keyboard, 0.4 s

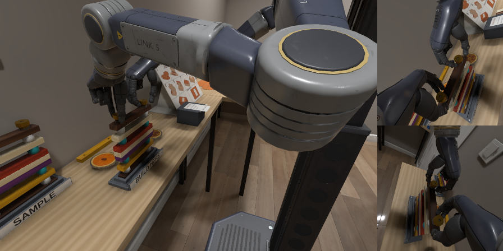R -135 202 575, 1 100 1, -79 2 -62, 33, tips 15 22 124, 24 70 126, 6 70 126, -10 41 62, -22 40 56. L -177 201 461, 0 100 0, 55 0 -83, 31, tips 15 -24 124, 24 -69 125, 6 -70 125, -10 -42 58, -22 -40 53. Base. Camera 412, 1 44 90, 100 -2 0

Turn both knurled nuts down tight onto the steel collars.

R> a1 q42 x1 ring 0 0 1 little 1 0 2 L> q41 index 0 -1 1 ring 0 0 1 little -1 0 1
